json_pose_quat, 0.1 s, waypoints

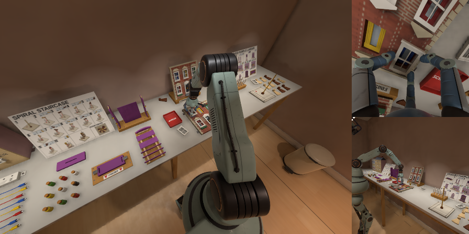R 519 -231 50, 0 1 -100, 1 100 1, 54, tips 0 -44 146, 26 16 145, -26 16 145. Base. Camera 35 173 745, 55 -31 -78, -49 -87 0
{"arm": {"position": [0.519, -0.231, 0.050], "rotation": [0.000, -0.007, -1.000, -0.007], "gripper": 0.054, "thumb": [0.000, -0.044, 0.146], "index": [0.026, 0.016, 0.145], "middle": [-0.026, 0.016, 0.145]}, "base": [0.000, 0.000, 0.000]}

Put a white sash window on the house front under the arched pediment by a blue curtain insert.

{"arm": {"position": [0.519, -0.231, 0.046], "rotation": [0.000, -0.007, -1.000, 0.004], "gripper": 0.039, "thumb": [0.000, -0.036, 0.145], "index": [0.025, 0.013, 0.144], "middle": [-0.024, 0.011, 0.144]}}
